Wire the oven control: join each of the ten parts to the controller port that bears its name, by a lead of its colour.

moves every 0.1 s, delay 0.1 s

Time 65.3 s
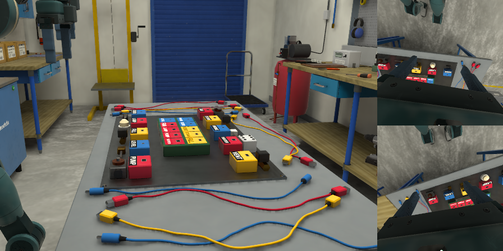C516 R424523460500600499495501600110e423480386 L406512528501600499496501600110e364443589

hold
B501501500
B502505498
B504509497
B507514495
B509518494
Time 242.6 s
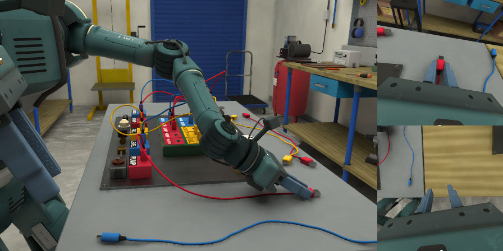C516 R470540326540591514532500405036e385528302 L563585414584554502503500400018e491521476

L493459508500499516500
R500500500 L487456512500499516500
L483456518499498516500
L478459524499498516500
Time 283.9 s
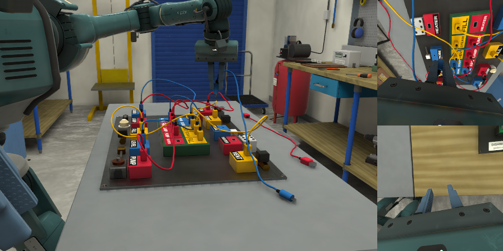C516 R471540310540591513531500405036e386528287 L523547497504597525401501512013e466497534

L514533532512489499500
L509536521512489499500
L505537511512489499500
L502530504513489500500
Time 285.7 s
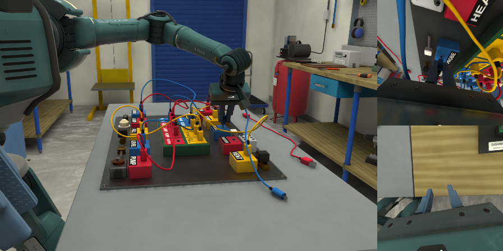C516 R471540310540591513531500405036e386528287 L529572507494585552401502485013e476505525

L500510500
hold
hold
hold
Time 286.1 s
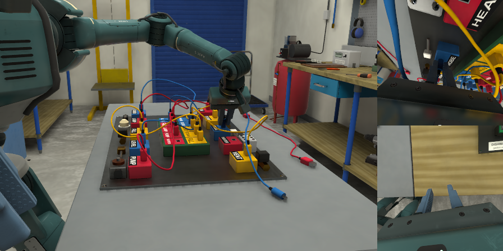C516 R470540310540591513531500405036e386528287 L529574507494585552401502485013e477505524

L500508501
L500512501
L500512501
hold
hold
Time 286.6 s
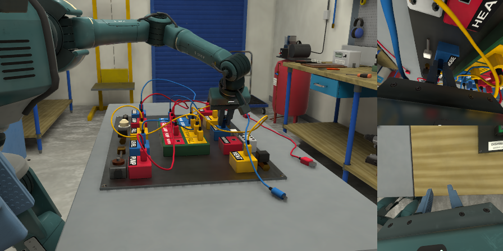C516 R470540310540591513531500405036e386528287 L529574507494585553401502485013e477506524

L500505501
L500500501
L500498501
hold
hold
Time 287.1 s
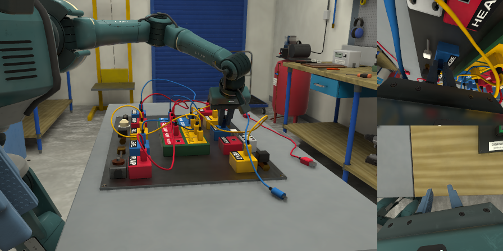C516 R471540310540591513531500405036e386528287 L529574507494586551401501486013e477505525

hold
L500498500501500500510
L500498500501500500508
hold
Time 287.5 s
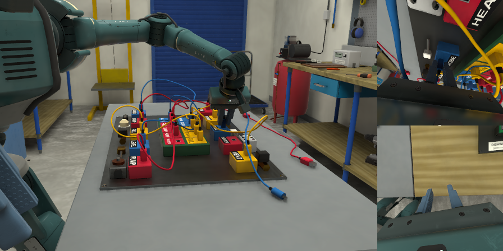C516 R471540310540591513531500405036e386528287 L529574507494585552401502485020e477505525

hold
L500492500
L500477500
L500463499496499499500
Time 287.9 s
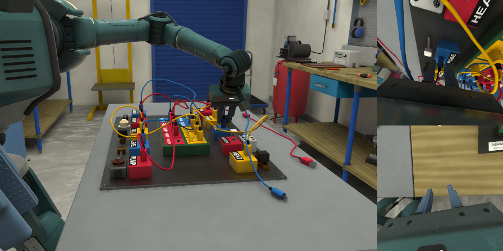C516 R471540310540591513531500405036e386528287 L529569507494585552401502486021e476503525

L500455498490499498500
L501450496486500498500e484481513
L502447492484499498500
L504451484484499498500
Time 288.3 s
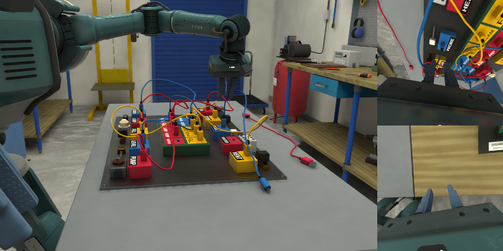C516 R471540310540591513531500405036e386528287 L529547505496594534401502484021e470496530

L506458475485498498500
L508467465485497497515
L510477457485497497500
L511488452485497497500
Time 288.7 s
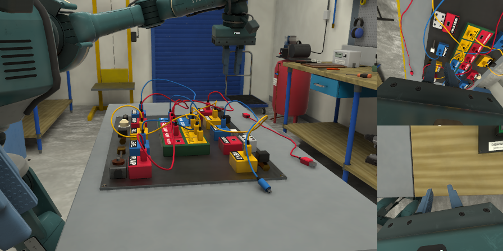C516 R471540310540591513531500405036e386528287 L532532490500599511402502480030e472492527

L511496450485497497500
L511502450485496497500e511499487
L511506450485495496500
L511509451485494496500
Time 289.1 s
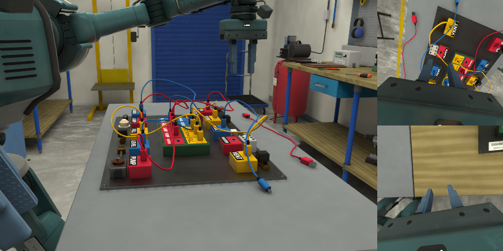C516 R471540310540591513531500405036e386528287 L537532468505599489403502474036e477492521

L511512451485494496500
L511515452486494495500
L510517453487493495500
L510520454487493495500
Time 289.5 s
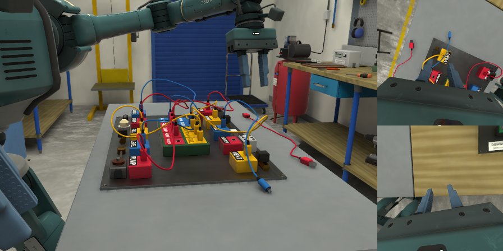C516 R471540310540591513531500405036e386528287 L542538447513594469407501464036e482497516

L510523455487492494500
L510526457487491494500
L509529459487491494500
L508533463488491493500e507518490
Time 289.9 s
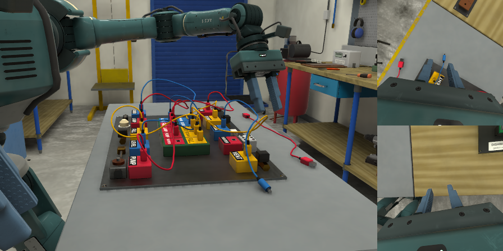C516 R471540310540591513531500405036e386528287 L546549427525585454412500452036e486505512

L508538467489491493500e506517490
L507541473490490493500e504522491
L505541480490489493500e502525494
L503538487491489492500e499526497
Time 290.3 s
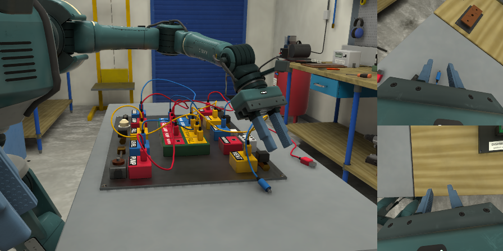C516 R471540310540591513531500405036e386528287 L549564416539575447419500441036e487512508

L501533494491489492500
L499522497493491494500
L500509500
hold
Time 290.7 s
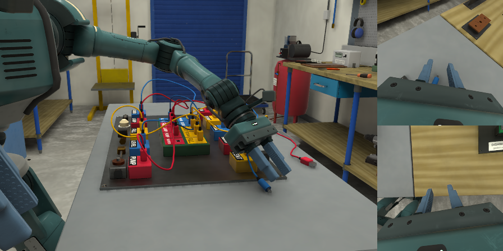C516 R471540310540591513531500405036e386528287 L549576413553564445428500430036e486524508

hold
hold
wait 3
L490491510
L480482520
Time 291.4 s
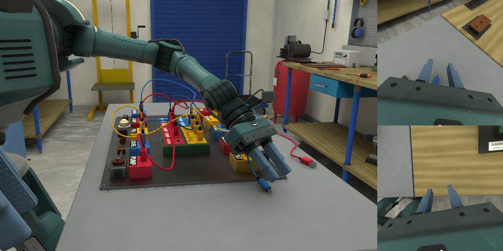C516 R471540310540591513531500405036e386528287 L548574414553565445428500430036e485524510

L478479523
L481482520
L489490511
L496497503
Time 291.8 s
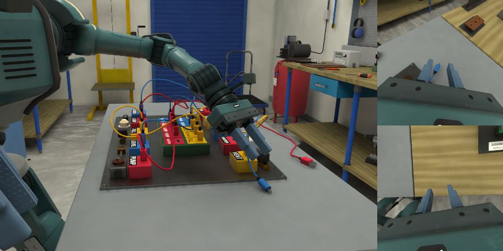C516 R471540310540591513531500405036e386528287 L540567423554564445429500430036e479520520

hold
hold
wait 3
L506504498503502504500e507490493
L511508497507504507500
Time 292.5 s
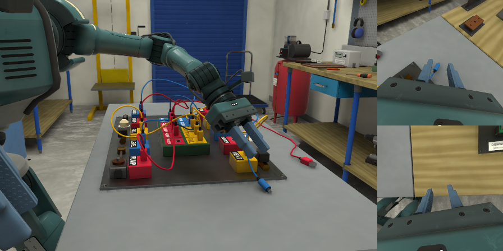C516 R470540310540591513531500405036e386528287 L541568422551567446428500431036e480518519

L510510497509505508500
L505513498510505508500
L502513499510504508500
L501511500509504507500
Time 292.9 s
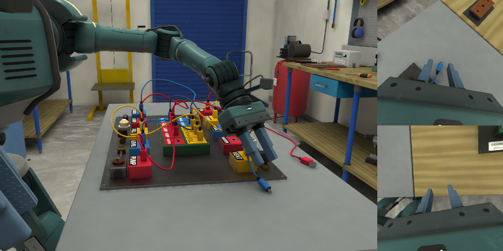C516 R471540310540591513531500405036e386528287 L544573421539579453423500436036e486514511

L501506500505503504500
hold
hold
hold
hold
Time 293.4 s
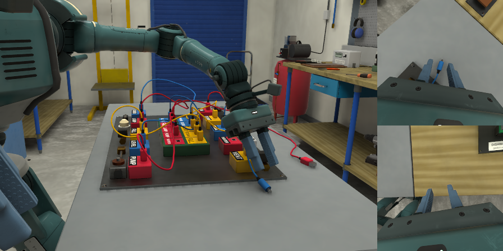C516 R471540310540591513531500405036e386528287 L544574421535583456421500438036e487514509

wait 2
L498511498500500500489
L498521496
L499522496
L499516498500499500500
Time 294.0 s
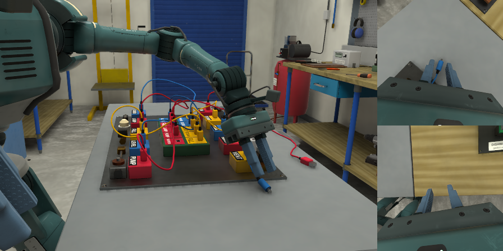C516 R471540310540591513531500405036e386528287 L544580420534583456421500438025e488517507

L499510500
L500506500
hold
L500501500
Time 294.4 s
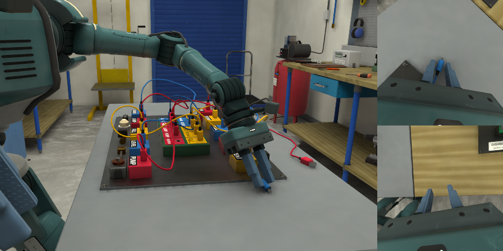C516 R471540310540591513531500405036e386528287 L543584420535583456422500438025e488519507

L500500500500500500475
hold
hold
hold
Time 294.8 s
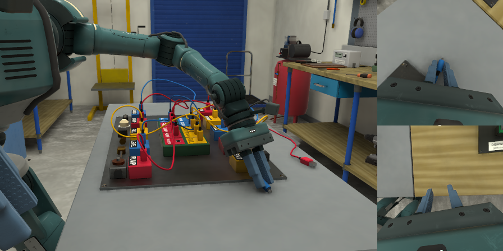C516 R471540310540591513531500405036e386528287 L543584420535583456422500438014e488519507

hold
hold
L500490501503493502500e503490496
L500480503505486505500e506483491
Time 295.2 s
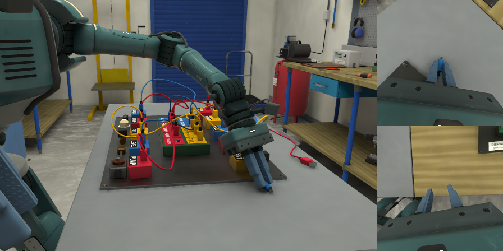C516 R471540310540591513531500405036e386528287 L543584420535583457423500437013e488517506

L499474505506483506500e505478493
L497472508506483506500e504478494
L495469513506483507500e501480498
L494467517505483507500e499479501
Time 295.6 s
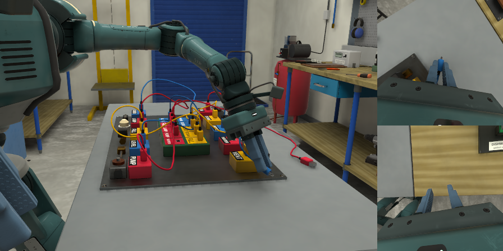C516 R471540310540591513531500405036e386528287 L543572423536589474441500419013e490508504

L492471522504483507500
L491473525504483508500
L490475527503483508500
L489478528503483508500
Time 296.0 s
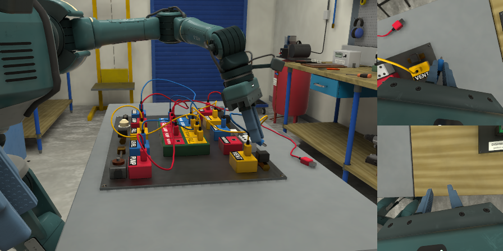C516 R471540310540591513531500405036e386528287 L539559433531594488464500407013e488500507

L489481530503483508500
L488482531502483509500
L487484532501483509500
L487486533501483508500
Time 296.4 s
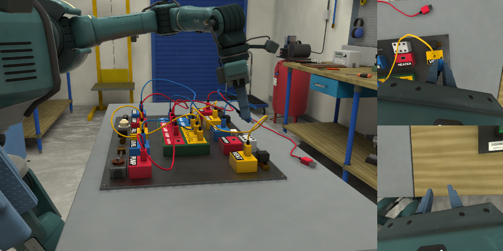C516 R471540310540591513531500405036e386528287 L533550446520598497490499400013e483497514

L487487534500484508500
L487488534499484509500
L486490534499483509500
L486492535499483508500
